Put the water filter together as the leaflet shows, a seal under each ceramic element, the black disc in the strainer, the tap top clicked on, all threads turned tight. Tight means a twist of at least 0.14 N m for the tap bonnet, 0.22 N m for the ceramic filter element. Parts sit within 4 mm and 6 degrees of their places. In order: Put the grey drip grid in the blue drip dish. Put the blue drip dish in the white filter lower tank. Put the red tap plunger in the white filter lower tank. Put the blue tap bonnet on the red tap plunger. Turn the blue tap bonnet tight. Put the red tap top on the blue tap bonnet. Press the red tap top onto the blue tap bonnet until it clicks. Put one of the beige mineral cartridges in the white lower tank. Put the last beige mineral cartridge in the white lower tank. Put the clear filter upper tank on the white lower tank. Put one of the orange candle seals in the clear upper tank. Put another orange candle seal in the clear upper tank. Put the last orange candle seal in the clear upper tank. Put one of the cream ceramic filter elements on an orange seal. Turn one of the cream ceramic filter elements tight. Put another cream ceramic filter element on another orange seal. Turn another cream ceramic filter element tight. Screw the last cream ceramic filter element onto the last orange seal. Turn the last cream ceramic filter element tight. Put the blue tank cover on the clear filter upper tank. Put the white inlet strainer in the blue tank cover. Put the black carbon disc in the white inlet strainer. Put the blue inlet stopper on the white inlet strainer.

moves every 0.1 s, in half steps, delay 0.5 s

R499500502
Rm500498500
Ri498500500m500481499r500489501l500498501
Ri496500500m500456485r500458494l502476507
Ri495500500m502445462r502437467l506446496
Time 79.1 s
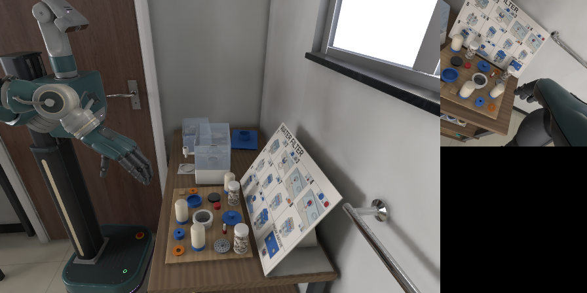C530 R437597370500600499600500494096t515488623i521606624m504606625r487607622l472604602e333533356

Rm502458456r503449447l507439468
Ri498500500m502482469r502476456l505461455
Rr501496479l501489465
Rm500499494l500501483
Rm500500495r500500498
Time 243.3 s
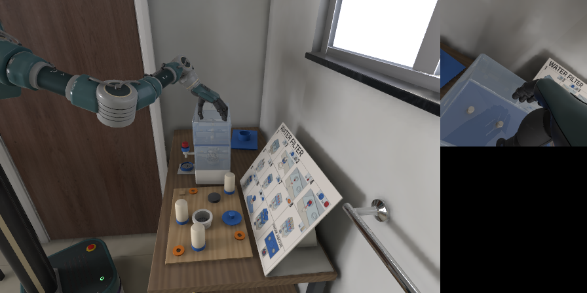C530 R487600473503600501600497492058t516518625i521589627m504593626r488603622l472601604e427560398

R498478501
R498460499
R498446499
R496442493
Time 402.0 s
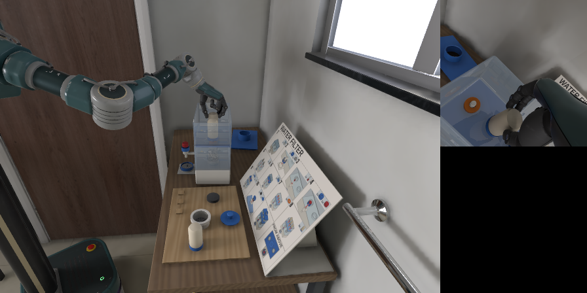C530 R489597472500600500598500520034t511522624i526569625m506573625r490543556l478542551e427559393

R497472503500504500500t503494500i499507500m500503500r500497504l500499503
R498452501t503497500i498503500m500500499r500499505l501498506
R496436499t502500500m500499500r500499503
R494434477500496500500t502498500i499503500m500502500r500500502l500500503
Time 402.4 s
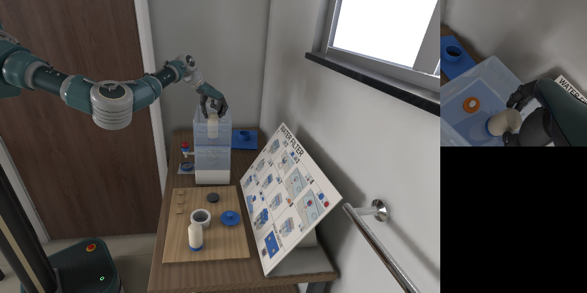C530 R489597471500600499598500520040t511520624i526573625m506577625r490543556l478542551e427559393

R490442449501492502500i500503500r500500502l500500502
R488462413501488502500r500500502l500500502
R486482390503484505500m500501500r500500502l501499502
R485498379502482507500r500500502e461470383
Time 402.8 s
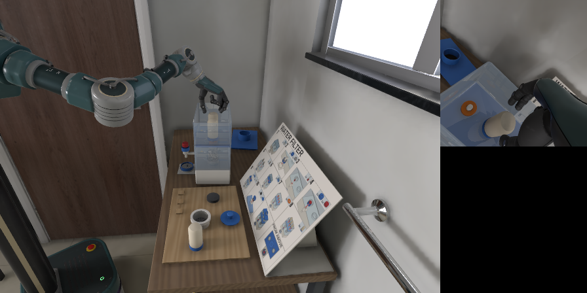C530 R489586471500600500598500519048t514515624i524578625m506578625r490541562l479540557e428556394

R483502378502482507500r500500502
R483510378503482505500
R485518381503482505500
R486532383503482505500r500500501
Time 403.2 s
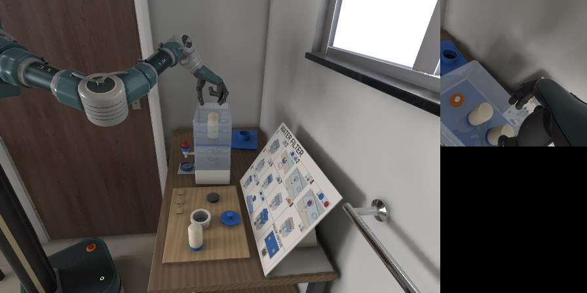C530 R487580452497600501596502528052t515513624i524581625m506580625r490540564l479539559e425551378

R485544387503484505500
R485558394503484505500
R487568400503486505500
R488576407503486505500
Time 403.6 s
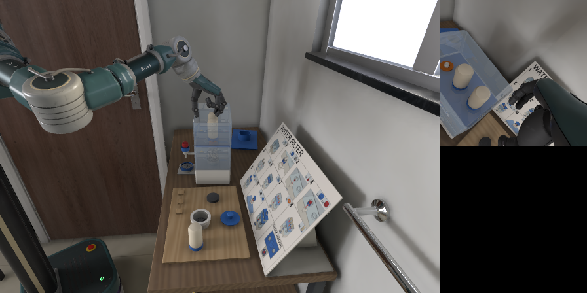C530 R485582429494600502592505539052t515513624i524581625m506580625r490540565l479539560e414542354

R488582411501488504500
R488586411501488504500
R488586413501488504500
R487584415501488502500
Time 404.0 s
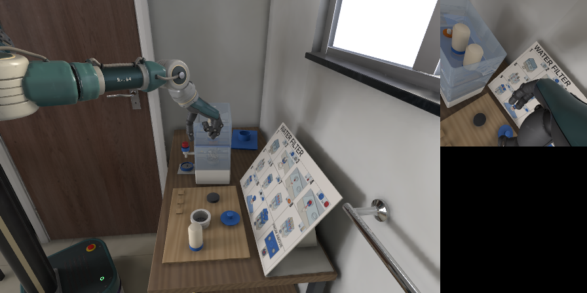C530 R482596404489599503586508551052t515513624i524581625m506580625r490540566l479539560e403530342

R488582419501486502500
R490572428501488502500
R490560443501490502500
R489544457
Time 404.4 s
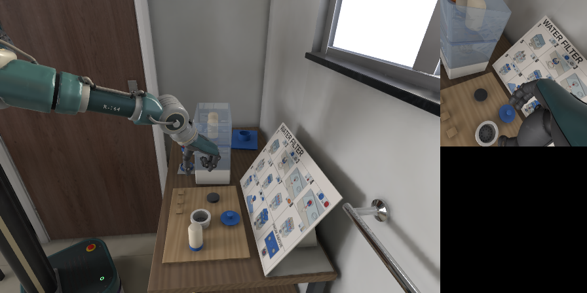C530 R480612387486599502581510558052t515513624i524581625m506580625r490540566l479539560e401527340

R493528473500496500500
R496512486
R497502497500498500500
hold
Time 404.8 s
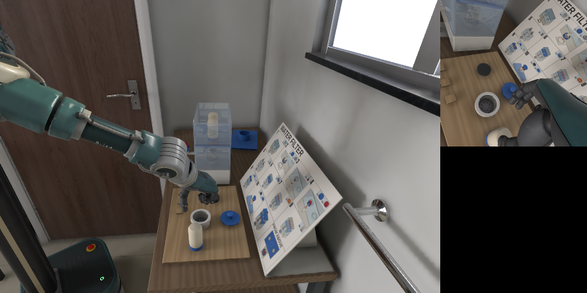C530 R479628371483599503576511565052t515513624i524581625m506580625r490540566l479539560e403532341

R498498501
hold
hold
hold
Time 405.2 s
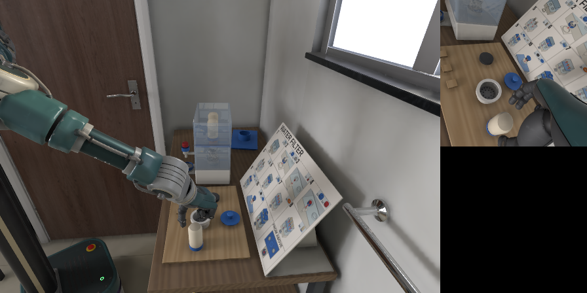C530 R478632367483599502574511566052t515513624i524581625m506580625r490540566l479539560e403535342

R497498503
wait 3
R498510499
R500524500t500503500i500497500m500497500
R500534500500498500500i500498500m500499500
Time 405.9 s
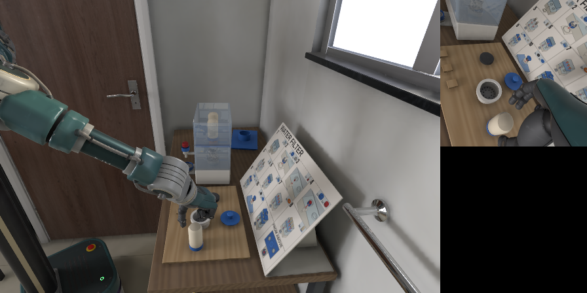C530 R478632368483599502574511566052t515513624i524581625m506580625r490540566l479539560e403535342

R499536502t500509499i500496500m500496499r500500498l500500498
R498530501t500501500i500499500m500499500r500499500l500501500
R496522501t500505500i500497500m500496500r500500499l500500499
Rt500500501m500499500r500500501l500500501
Rt500506500i500493500m500494500
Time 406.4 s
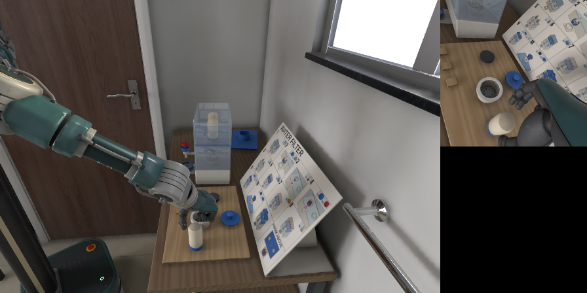C530 R479638368483599502573511567048t515516624i524579625m506579625r490540566l479539560e404539343

Rt500504500i500493500
R498498501t500505500i500495500
Rt500501500i500499500m500499500
Rt500509498i499497499m500498499r500500499l500500499
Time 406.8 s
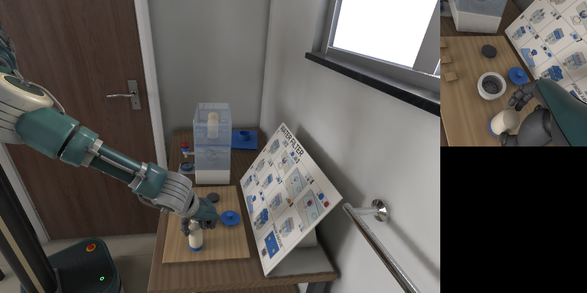C530 R479642368483598502573511567041t515520625i524576625m506576625r490540566l479539559e405543345

Rt501515496i499494498m500495498r500500497l501500497
Rt501518496i499492499m500493498
Ri499492498r500500497
Ri499491498m500492498r500500497l501500498
Rl500500498
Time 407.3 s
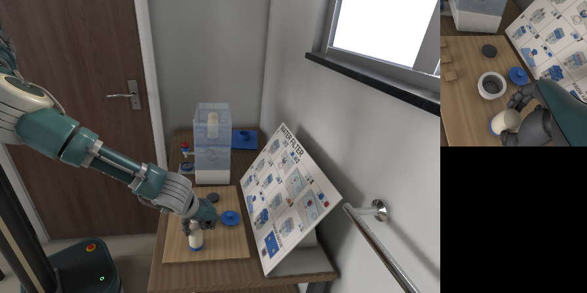C530 R479642368483599502573511567036t515521625i524572626m506572625r490540566l479539560e405543345

R498496501t502516496r500500497l500500498
R497482503r500500497l500500498
R499466510
R500444529r500501498l500501498
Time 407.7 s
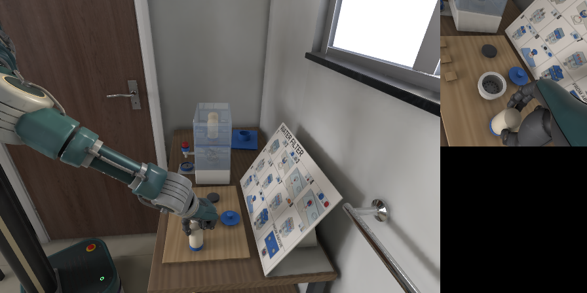C530 R479642368483599502573511567034t515523624i524571625m506572625r490540563l479539557e405543345

R500428550500502500500
R503410568
R506400579500502500500r499501498l500501499
R507394583
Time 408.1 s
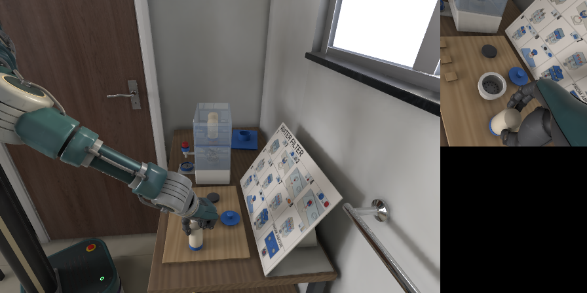C530 R479639368483599502574511567033t515523624i524571625m506572625r490540559l479539554e405541344

R505394583502502501500
R505394583502504501500r500502499l500501499
R505394583
R505394585500502500500
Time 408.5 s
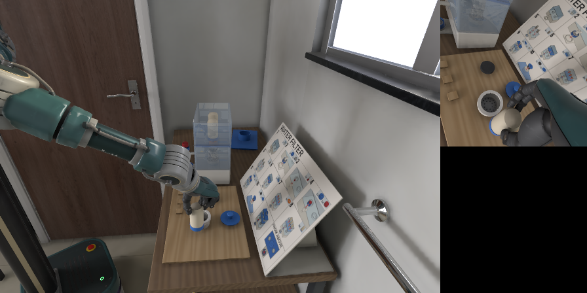C530 R480624379483599502574511566033t515523624i524571625m506572625r490541558l479540552e403532341

R505396585500502500500
R505400589e536528533
R506404593500502500500e548526549
R506412602500502500500e556528564
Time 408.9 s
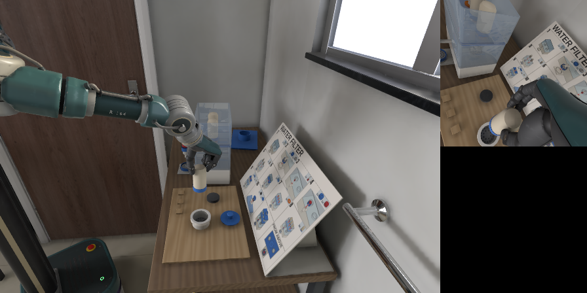C530 R482599399483599503576511564033t515523624i524571625m507572625r490543556l478542551e403530341

R506426610500502500500
R508440617500502500500
R508452623500504500500
R509468628500504500500
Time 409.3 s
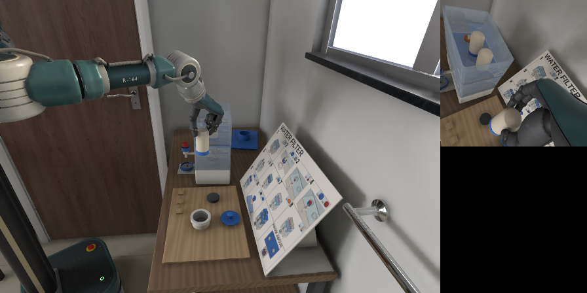C530 R483581415483599503577511563033t515523624i524571625m507572625r490543556l478542551e410535348

R508480631
R508490631501502498500
R508496631501504498500
R508498629501504498500
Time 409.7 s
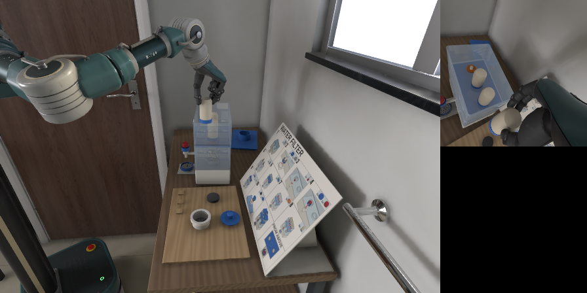C530 R486566439483598504578511562033t515523624i524571625m507572625r490543556l478542551e423541367

R507504619501504498500
R503530582
R501556540e498516527
R500566508
